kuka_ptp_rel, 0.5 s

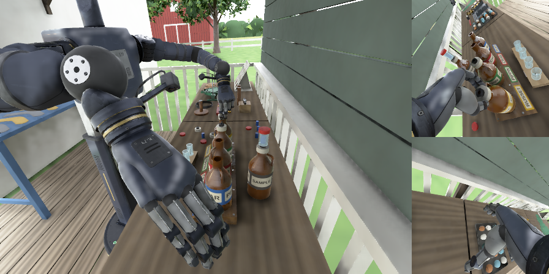R joints 91 65 -90 85 66 -63 44, 631 -440 347, 0 0 -100, 95 -30 0, 96, tips 15 -26 115, 21 120 115, 4 120 116, -13 121 113, -28 116 93. L joints 65 65 -79 111 91 -49 -26, 474 213 230, 0 1 -100, -43 90 1, 34, tips 15 -23 124, 25 -71 125, 6 -72 125, -10 -42 57, -21 -41 52. Torso joints 783. Base. Camera 753 -597 583, -37 80 -48, 92 39 -6

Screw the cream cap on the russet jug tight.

R: PTP_REL {A1 0.00, A2 0.07, A3 0.00, A4 0.15, A5 -0.06, A6 -0.01, A7 0.09}
L: PTP_REL {A1 1.46, A2 -3.90, A3 0.29, A4 -7.58, A5 12.89, A6 -9.25, A7 -24.39}
L: GRIP(18.8)
L: SET_ring({ring_x -0.1, ring_y -1.0, ring_z -0.9})
L: SET_little({little_x -0.3, little_y -0.9, little_z -0.7})
